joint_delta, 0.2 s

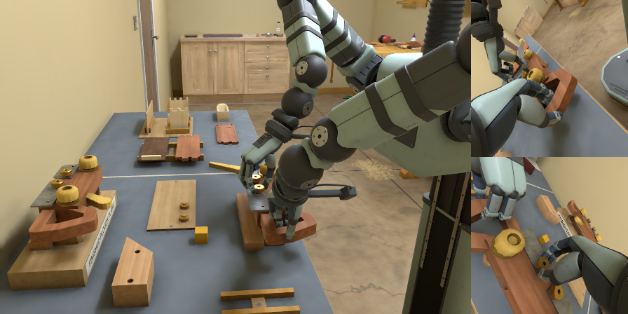R joints 136 6 52 127 49 15 14, 433 -29 964, 0 0 -100, 99 16 0, 17, tips 12 23 104, 20 54 105, 5 52 104, -9 36 47. L joints 131 35 29 114 9 -30 -101, 419 117 936, 0 0 -100, 9 100 0, 18, tips 12 -24 104, 21 -56 105, 5 -53 105, -8 -36 47. Torso joints 726. Base. Camera 675 746 1357, -22 -90 -37, -97 24 0

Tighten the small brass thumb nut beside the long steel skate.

R494383539428648373801485t502512497i499493498m500496498r500500500 L500500500500500500499485t501477492i498510497m500510496r500500500 B500500500
